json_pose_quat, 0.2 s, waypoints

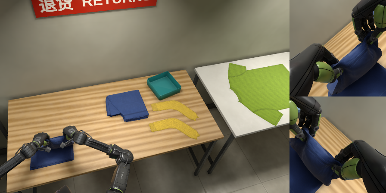R 586 -62 176, 21 19 -96, 92 30 26, 0, tips 19 44 123, 22 58 126, 4 53 124, -13 50 122, -27 51 109. L 584 57 176, 21 -20 -96, -91 33 -27, 0, tips 17 -45 123, 17 -60 127, 3 -55 125, -12 -50 121, -27 -52 109. Base. Camera -367 -156 1673, 59 -26 -77, -32 -94 8
{"right": {"position": [0.586, -0.062, 0.176], "rotation": [0.029, 0.573, 0.807, 0.139], "gripper": 0.000, "thumb": [0.019, 0.044, 0.123], "index": [0.022, 0.058, 0.126], "middle": [0.004, 0.053, 0.124], "ring": [-0.013, 0.050, 0.122], "little": [-0.027, 0.051, 0.109]}, "left": {"position": [0.584, 0.057, 0.176], "rotation": [0.028, -0.562, 0.814, -0.144], "gripper": 0.000, "thumb": [0.017, -0.045, 0.123], "index": [0.017, -0.060, 0.127], "middle": [0.003, -0.055, 0.125], "ring": [-0.012, -0.050, 0.121], "little": [-0.027, -0.052, 0.109]}, "base": [0.000, 0.000, 0.000]}

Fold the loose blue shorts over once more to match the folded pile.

{"right": {"rotation": [0.025, 0.573, 0.808, 0.137], "thumb": [0.016, 0.054, 0.118], "index": [0.021, 0.046, 0.122], "middle": [0.004, 0.052, 0.123], "ring": [-0.012, 0.050, 0.122], "little": [-0.027, 0.052, 0.109]}, "left": {"rotation": [0.027, -0.564, 0.813, -0.141], "thumb": [0.020, -0.071, 0.109], "index": [0.019, -0.037, 0.118], "middle": [0.004, -0.048, 0.121], "ring": [-0.012, -0.051, 0.122], "little": [-0.027, -0.054, 0.109]}, "base": [0.001, 0.000, 0.000]}
